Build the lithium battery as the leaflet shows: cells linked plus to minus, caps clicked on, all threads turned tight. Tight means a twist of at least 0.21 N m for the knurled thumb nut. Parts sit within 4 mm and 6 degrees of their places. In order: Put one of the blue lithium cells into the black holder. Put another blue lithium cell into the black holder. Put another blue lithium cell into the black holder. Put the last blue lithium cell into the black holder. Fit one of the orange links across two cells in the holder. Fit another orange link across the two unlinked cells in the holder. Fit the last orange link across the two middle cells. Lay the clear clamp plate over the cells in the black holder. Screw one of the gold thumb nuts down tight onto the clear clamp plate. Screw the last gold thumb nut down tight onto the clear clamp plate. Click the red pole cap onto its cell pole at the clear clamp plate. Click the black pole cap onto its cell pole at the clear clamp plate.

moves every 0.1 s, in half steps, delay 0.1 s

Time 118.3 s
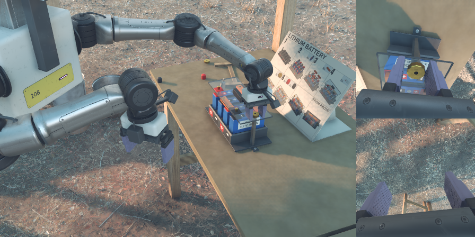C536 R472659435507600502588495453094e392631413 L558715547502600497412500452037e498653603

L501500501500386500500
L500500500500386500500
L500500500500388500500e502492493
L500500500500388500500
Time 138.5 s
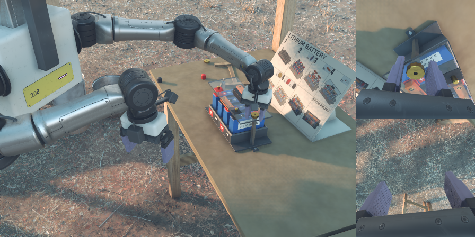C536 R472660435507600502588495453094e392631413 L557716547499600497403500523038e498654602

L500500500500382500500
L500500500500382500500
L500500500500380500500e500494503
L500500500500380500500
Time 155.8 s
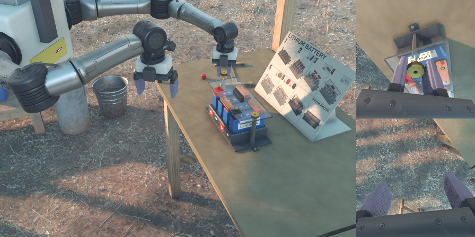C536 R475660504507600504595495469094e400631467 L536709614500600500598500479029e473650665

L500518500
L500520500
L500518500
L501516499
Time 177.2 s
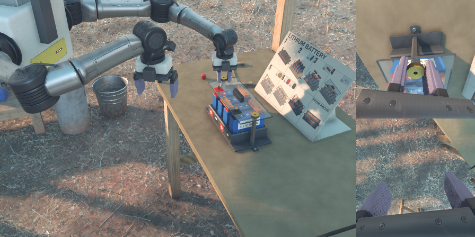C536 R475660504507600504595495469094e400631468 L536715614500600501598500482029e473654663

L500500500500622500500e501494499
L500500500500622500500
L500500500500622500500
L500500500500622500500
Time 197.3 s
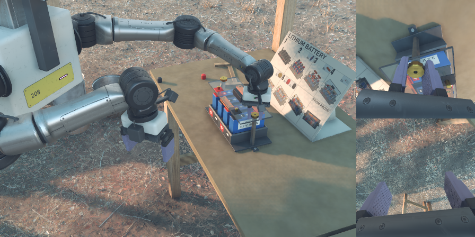C536 R472660436507600502588495453094e392631414 L558715547500600500402500522027e498655601

L500500500501506499513
hold
L500500500500504500500
hold
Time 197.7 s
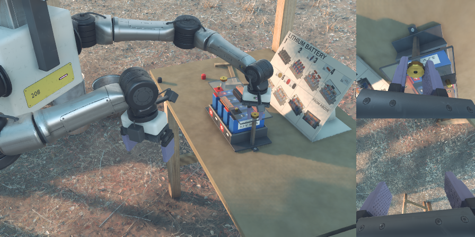C536 R472660436507600502588495453094e392631414 L558715547501600500403501523037e498655601

L500496500
L500482500e501484501
L500466500
L500448500
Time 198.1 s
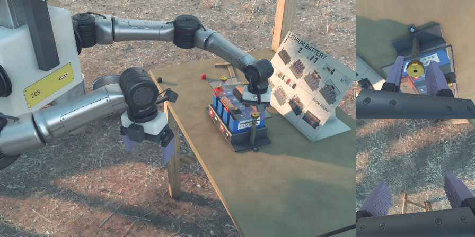C536 R472660436507600502588495453094e392631414 L557713547501600500403501524040e498652602

L500440500
L500448500
L500462500
L500480500
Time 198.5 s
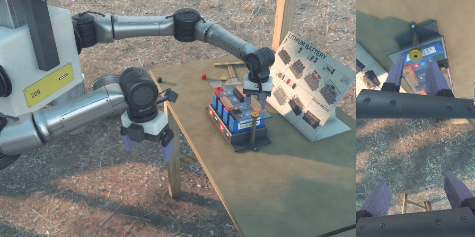C536 R473660437507600502588495453094e392631414 L558702547501600500403501524040e498647603

hold
hold
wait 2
B500500501
B500499506
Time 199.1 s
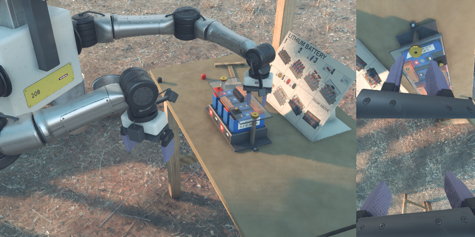C536 R473660436507600502588495453094e392631414 L558700547500600500403500524040e498647603

B501499517
B502498531
B503497543
B504496554
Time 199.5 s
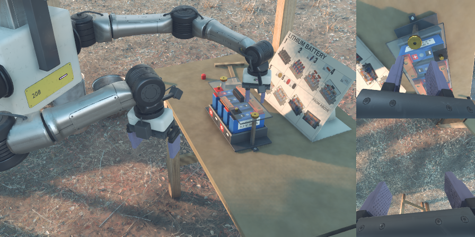C536 R478659441507600503590495457094e399631415 L557700555500600500402500520040e495647608

B505496562
B505495570
B505494575
B505493579
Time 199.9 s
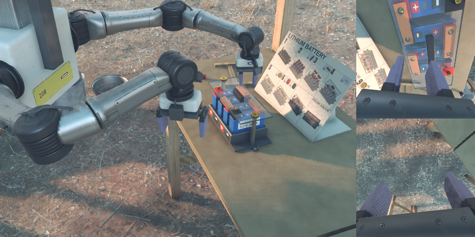C536 R498659463506600504597495476094e430631423 L553700592501600500400501499040e479647634

B504493579
B504493577
B504493573
B503494567
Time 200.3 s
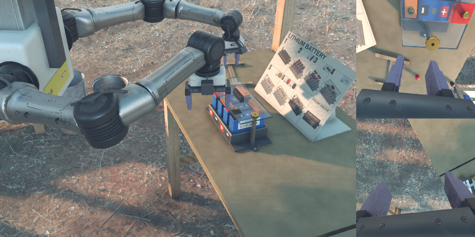C536 R514660493505600505600495499094e457631437 L538700630501600500403501476040e456647654

B502494559
B501495550
B501496539
B501498526
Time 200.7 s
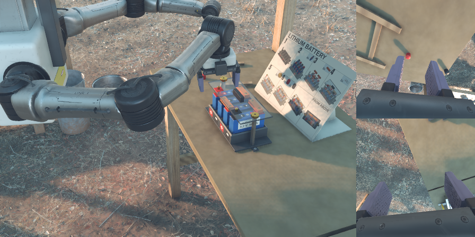C536 R521660515504600506599495516094e472631450 L521700655500600500408501460040e439647664

B500499513
hold
hold
hold
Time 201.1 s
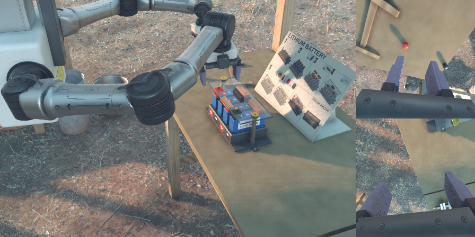C536 R522660520504600506598495519094e474631452 L517700659500600500410500457040e436647665

hold
hold
hold
hold
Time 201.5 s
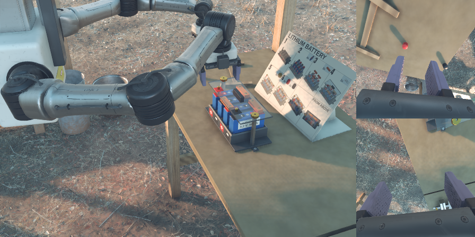C536 R522660520504600506598495519094e474631452 L517700659500600500410500457040e436647665

L500500500499498499503
L498504504495488497500
L497508508489474494500
L498512513482456489500
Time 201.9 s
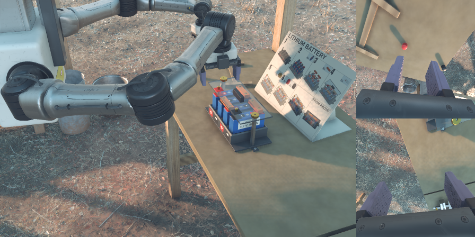C536 R522660520504600506598495519094e474631452 L517701660502600498412501452043e435647665

L496514517477442483500
L497516521476434476500
L496518522479432473500
L497518524482432471500
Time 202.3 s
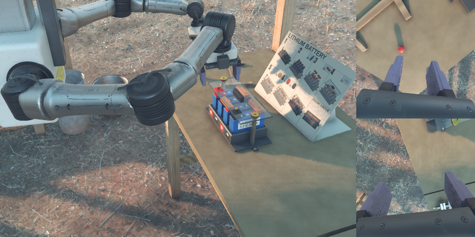C536 R522660520504600506598495519094e474631452 L517704664520597486441501419043e428651672

L499516525485432468500
L497518527489432467500
L497522527493434468500
L497532527499442472500
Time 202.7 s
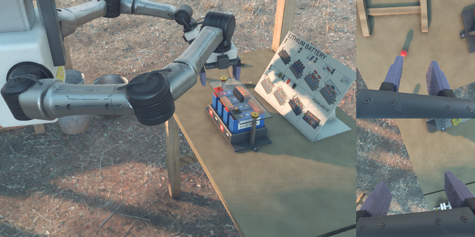C536 R522660520504600506598495519094e474631452 L516708669547588494487500401043e416654680

L497540524501450475500
L498554518501458480500
L496566514501466483500e502528496
L498576510502476487500e506530492
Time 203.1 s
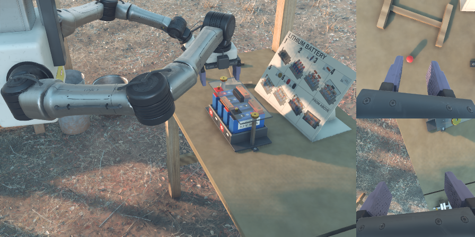C536 R522660520504600506598495519094e474631452 L516717674560579513522500402043e410658682

L498576507502484493500
L498564504
L500544503501498499500
L500522503
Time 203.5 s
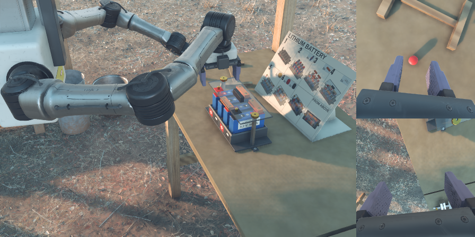C536 R522660520504600506598495519094e474631452 L515733675562576520531500405043e413666679

L500508500
hold
hold
L510514502
L519528507
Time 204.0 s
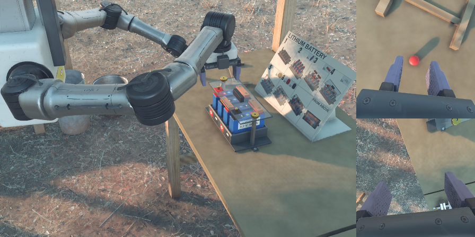C536 R522660520504600506598495519094e474631452 L515734675562576520531500405043e414667678

L525538507
L525540507500498500500
L521538505
L517528507
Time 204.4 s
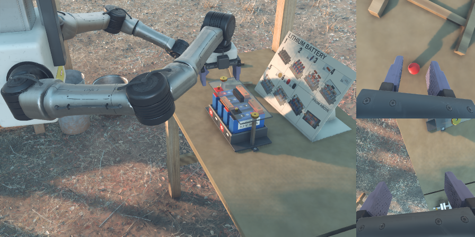C536 R522660520504600506598495519094e474631452 L520741676562576520531500405043e418671675

L510514505
hold
L500500500
L500500500500500500460
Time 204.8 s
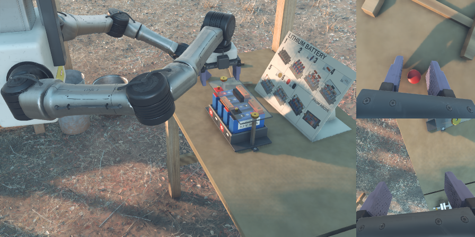C536 R522660520504600506598495519094e474631452 L522745677562576521532500405043e421673672

L500500500500500500460
L500500500500500500460
L500500500500500500463
hold
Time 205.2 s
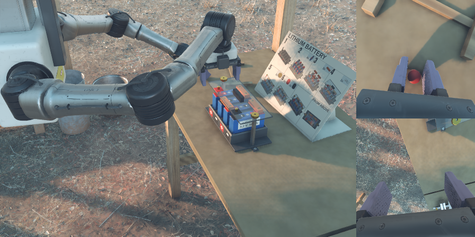C536 R522660520504600506598495519094e474631452 L522745677562576521532500405023e421673672

hold
hold
hold
L500478497
L500452494e489470515
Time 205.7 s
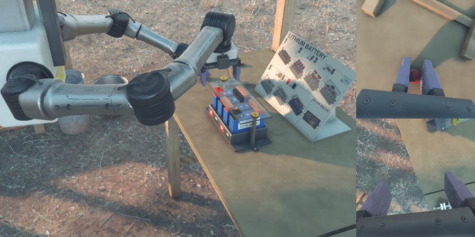C536 R522660520504600506598495519094e474631452 L522743677562576521532500405021e421672673

L502426482e492460518
L505416466e491456516
L509420441
L511430423
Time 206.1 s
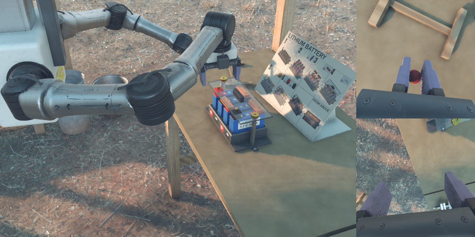C536 R522660520504600506598495519094e474631452 L523729672562576521532500405021e419666675

L515440403
L517448393
L517454388e541486474
L516454386e548486467
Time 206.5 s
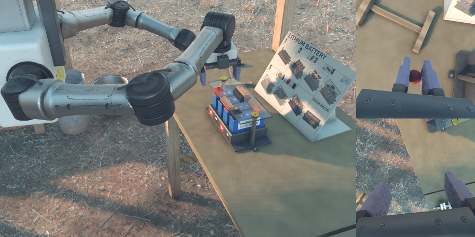C536 R522660520504600506598495519094e474631452 L526717651562576521532500405021e423662674

L516454386e550486463
L516454383e555486456
L517454385
L516454386
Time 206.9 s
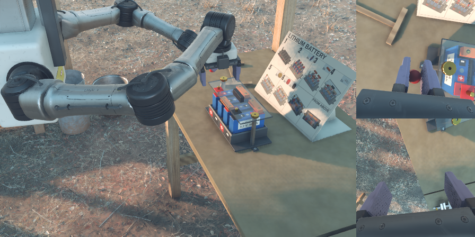C536 R522660520504600506598495519094e474631452 L529707627562576521532500405021e434659666

L516456389
L514462396
L513486416
L509516441e528506459
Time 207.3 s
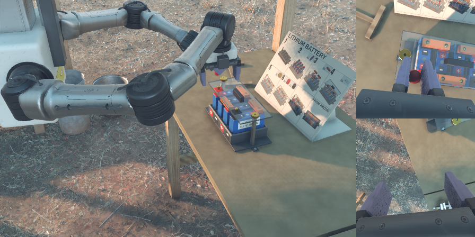C536 R522659520504600506598495519094e474631452 L532698604562576521532500405021e445657654

L503536470e514512477
L501538489
L500526500
hold
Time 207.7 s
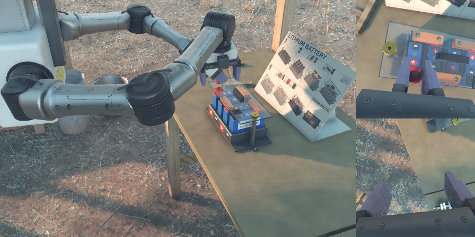C536 R522660520504600506598495519094e474631452 L533705598562576521532500405021e449660647

hold
hold
L500512500
L500522500
L500526500500502500500
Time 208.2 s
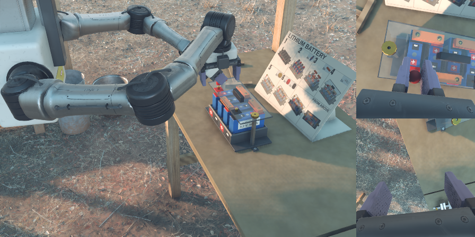C536 R522660520504600506598495519094e474631452 L533706598562576521532500405021e449660647

L500524500
L500524500
L500522500
L500514500
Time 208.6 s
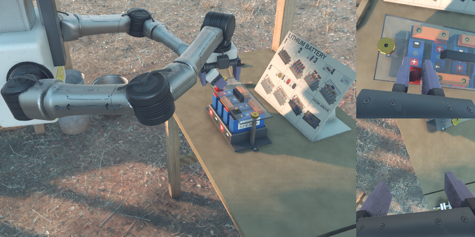C536 R522660520504600506598495519094e474631452 L533711598562576520531500405021e449663647

L500512500
L500504500
L500496500
L500494500
hold
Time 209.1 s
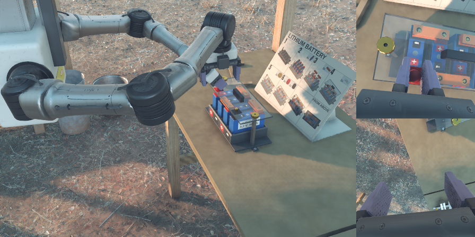C536 R522660520504600506598495519094e474631452 L533711598562576520531500405021e449663647

hold
L500500500
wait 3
L500500500500500500511
hold
hold
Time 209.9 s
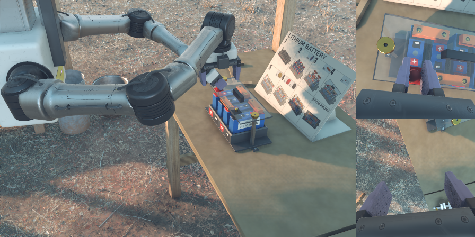C536 R522660520504600506598495519094e474631452 L533711598562576520531500405021e449663647

hold
hold
hold
L500498500
L500480500
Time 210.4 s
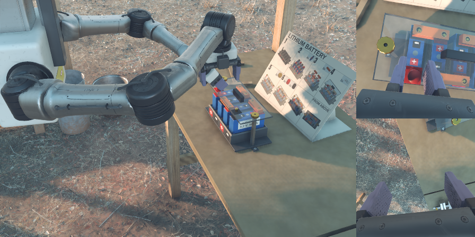C536 R522660520504600506598495519094e474631452 L533711598562576520531500405032e449663647

L499456501500500500510
L491450511500504500500
L479460524500510503500
L459486545500516503500
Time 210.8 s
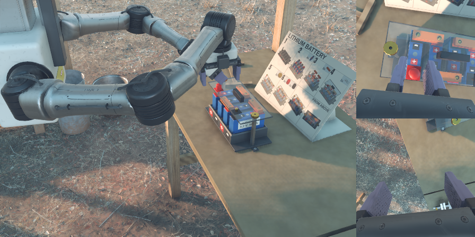C536 R522659520504600506598495519094e474631452 L531702600562576518528500404037e447659651

L441514563499524501500
L429534577500530503500
L423540582500534503500e405500588
L425540581500534503500e402492580
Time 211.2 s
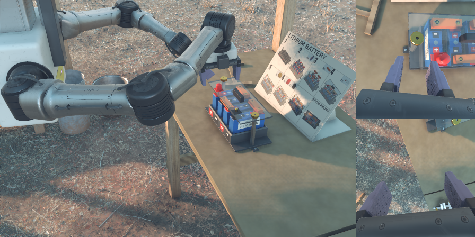C536 R522660520504600506598495519094e474631452 L519706613563577507511500401042e435659665

L423540582500532503500
L422538581500532503500
L422538581498534504500
L423538582500534503500
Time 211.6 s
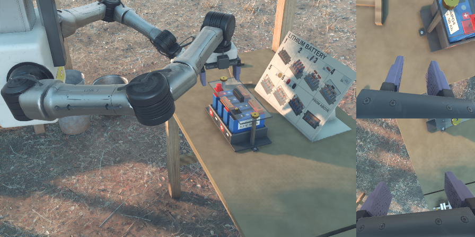C536 R522660520504600506598495519094e474631452 L503714630562578492486500401042e413658680

L423538582500532503500
L421540582501532504500
L422540584503534503500
L423538582503534503500
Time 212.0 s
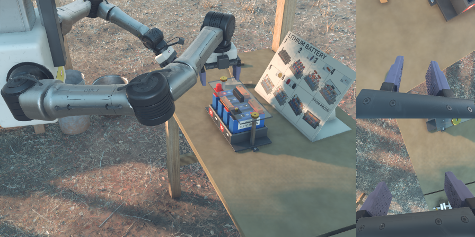C536 R522660520504600506598495519094e474631452 L486723648556580477463500407042e393656688

L425536578501532501500
L426536577501532501500
L428536575503532503500
L442528561501526501500
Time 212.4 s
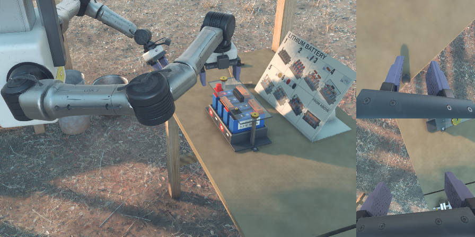C536 R522660520504600506598495519094e474631452 L468731667547581465440500420042e376654691

L460518542500518500500
L478510523501512501500
hold
L500502500
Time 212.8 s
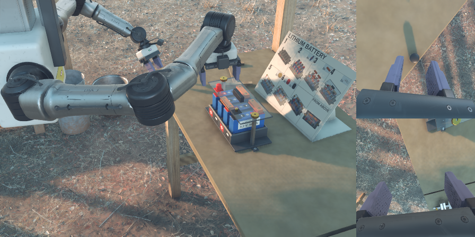C536 R522660520504600506598495519094e474631452 L462734673543581461433500426042e373654691

hold
hold
hold
L507514493
L515530487
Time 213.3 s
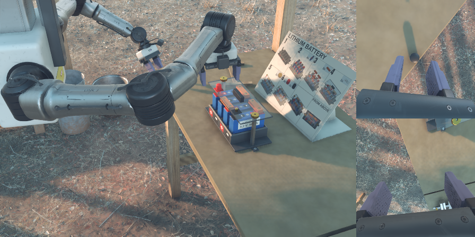C536 R522660520504600506598495519094e474631452 L463735673543582461433500426042e374654691

L519540483
L519540483e537512496
L516536485
L513528488
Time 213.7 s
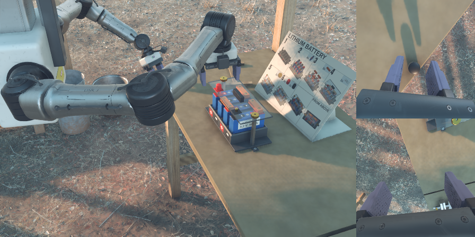C536 R522659520504600506598495519094e474631452 L467743669543581461433500426042e381658690

L507518493
hold
hold
L500498500499500499460
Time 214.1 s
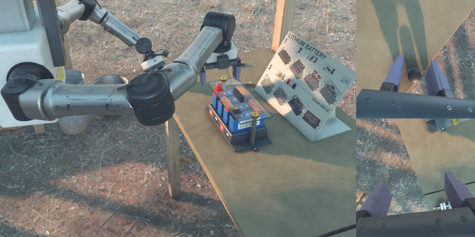C536 R522660520504600506598495519094e474631452 L468746668543582461433500426042e383659690

L499498499499500499460
L499500499500500500460
L500500500
L501500501500500500467
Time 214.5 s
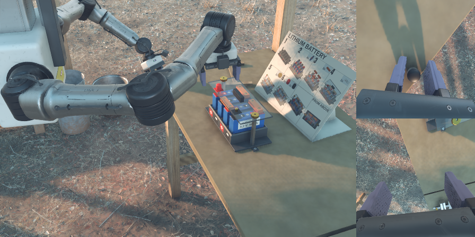C536 R522660520504600506598495519094e474631452 L468745668543581461433500426028e382659690

hold
hold
hold
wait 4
L500476497
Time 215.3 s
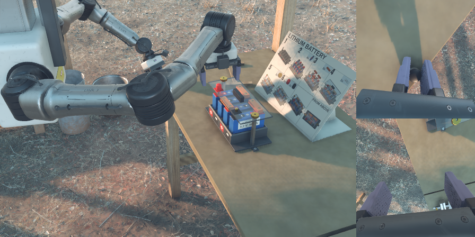C536 R522660520504600506598495519094e474631452 L468745668543581461433500426020e382659690

L503452495
L511430485
L521422470
L537428448
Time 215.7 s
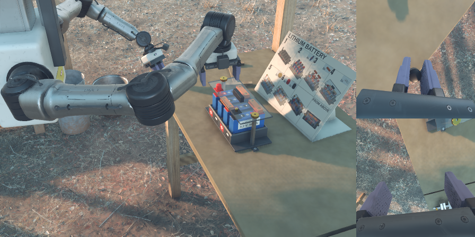C536 R522660520504600506598495519094e474631452 L470732665544581461433500426020e379655691

L548442430
L560456414500500500500
L566464403
L569470397e586496482
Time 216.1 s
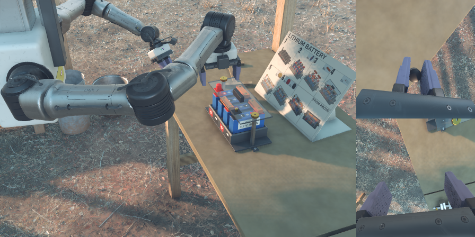C536 R522660520504600506598495519094e474631452 L480723650543581461433500426020e385654690

L571472399e593492475
L569470400
L566472400
L568472399
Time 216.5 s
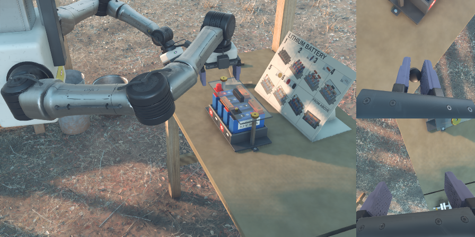C536 R522659520504600506598495519094e474631452 L495717629543581461433500426020e404653685

L569472400
L571470399e592490444
L571470399e590488438
L571470399e590484430
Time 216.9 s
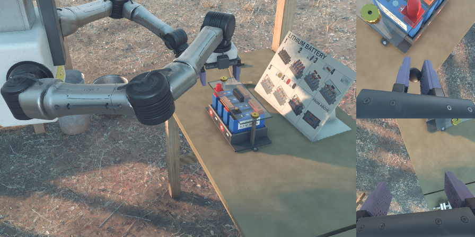C536 R522659520504600506598495519094e474631452 L511710605543581461433500425020e429651671

L568472399
L568470399
L569470400
L569470400
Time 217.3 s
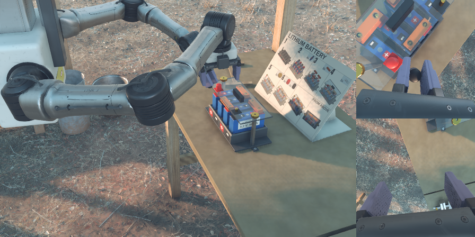C536 R522659520504600506598495519094e474631452 L524705586543582461433500426020e442650659

L568472399
L568472402
L564476407
L552498426
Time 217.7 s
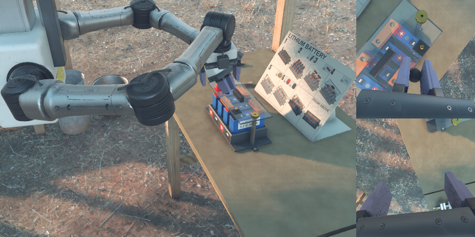C536 R522660520504600506598495519094e474631452 L538699564543582461433500426020e455649638

L535524447
L518540473
L506542492
L501528501
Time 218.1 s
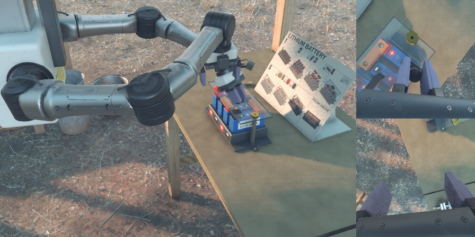C536 R522660520504600506598495519094e474631452 L545703554543581461433500425020e461653622

hold
hold
hold
hold
L499510501e500500500
